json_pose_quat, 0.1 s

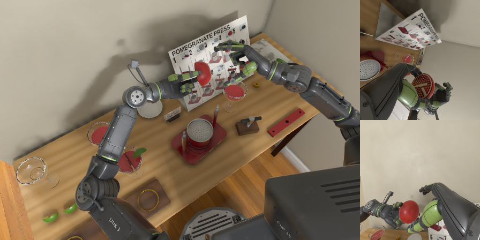R 523 -90 391, 25 88 -39, 83 1 56, 96, tips 15 -9 124, 24 103 125, 7 103 125, -10 40 66, -21 39 59. L 548 -19 355, -18 -93 33, -49 38 78, 70, tips 15 -7 124, 24 -91 126, 6 -92 125, -10 -43 56, -22 -41 51. Base. Camera 96 190 915, 48 -15 -87, -33 -94 -2
{"right": {"position": [0.523, -0.090, 0.391], "rotation": [0.171, -0.468, -0.691, -0.524], "gripper": 0.096, "thumb": [0.015, -0.009, 0.124], "index": [0.024, 0.103, 0.125], "middle": [0.007, 0.103, 0.125], "ring": [-0.010, 0.040, 0.066], "little": [-0.021, 0.039, 0.059]}, "left": {"position": [0.548, -0.019, 0.355], "rotation": [0.800, 0.534, -0.222, 0.159], "gripper": 0.070, "thumb": [0.015, -0.007, 0.124], "index": [0.024, -0.091, 0.126], "middle": [0.006, -0.092, 0.125], "ring": [-0.010, -0.043, 0.056], "little": [-0.022, -0.041, 0.051]}, "base": [0.000, 0.000, 0.000]}

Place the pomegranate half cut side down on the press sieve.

{"right": {"position": [0.524, -0.087, 0.388], "rotation": [0.169, -0.472, -0.688, -0.525], "thumb": [0.015, -0.010, 0.124], "ring": [-0.010, 0.040, 0.065]}, "left": {"position": [0.548, -0.020, 0.356], "gripper": 0.055, "thumb": [0.015, -0.020, 0.124], "index": [0.024, -0.083, 0.126], "middle": [0.006, -0.085, 0.125], "ring": [-0.010, -0.044, 0.055], "little": [-0.021, -0.041, 0.051]}}
